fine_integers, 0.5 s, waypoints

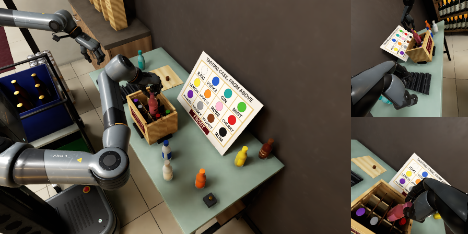R 612 -72 239, 3 -1 -100, 100 -3 3, 11, tips 16 32 123, 25 60 124, 6 61 124, -13 42 57. L 501 303 224, 0 0 -100, -67 75 0, 34, tips 17 -21 123, 26 -72 124, 6 -72 124, -13 -40 66. Base. Camera 314 -704 911, 35 53 -77, 83 -56 -1
61243,-7231,23887,22410,21680,250,1139,1641,3244,12310,2466,5974,12437,560,6094,12439,-1349,4220,5678,50086,30284,22368,-11199,29313,-23,3440,1672,-2136,12349,2586,-7237,12426,560,-7215,12425,-1311,-4021,6645,0,0,0

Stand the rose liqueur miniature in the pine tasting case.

61243,-7231,17387,22562,21890,82,52,1864,5098,11702,2372,5196,12186,560,5158,12019,-1326,4141,5731,50125,30254,22399,-11173,29338,44,3396,1679,-2173,12345,2573,-7243,12423,560,-7220,12421,-1328,-3992,6623,-24,2,4
